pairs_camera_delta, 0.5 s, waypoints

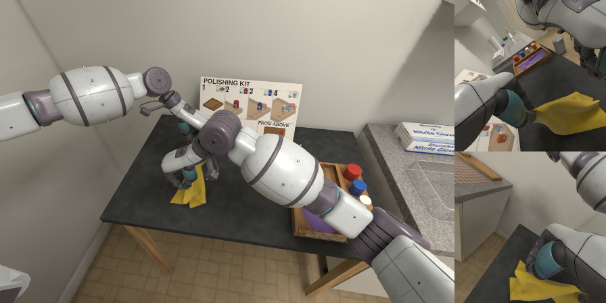R -137 103 641, -2 67 74, -99 -13 9, 0, tips 21 52 152, 25 66 153, 9 56 79. L -110 -29 766, 0 69 72, -99 -11 11, 0, tips 22 -48 153, 25 -69 155, 9 -56 79. Base. Head 14 47. Camera 684, 0 -68 -73

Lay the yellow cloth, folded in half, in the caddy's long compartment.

R: position x=+125 y=+7 z=-10 rotation rx=-0.4 ry=+0.4 rz=-0.4 grip=+1 thumb thumb_x=+1 thumb_y=+2 thumb_z=+1 index index_x=+1 index_y=-3 index_z=+1 middle middle_x=-1 middle_y=-1 middle_z=+14 | L: position x=+125 y=+6 z=-12 rotation rx=+0.2 ry=+0.2 rz=-0.2 grip=+1 thumb thumb_x=+0 thumb_y=-5 thumb_z=-1 index index_x=+1 index_y=+6 index_z=-2 middle middle_x=+0 middle_y=-1 middle_z=+0 | base forward=+0 left=+0 turn_left=+0.0
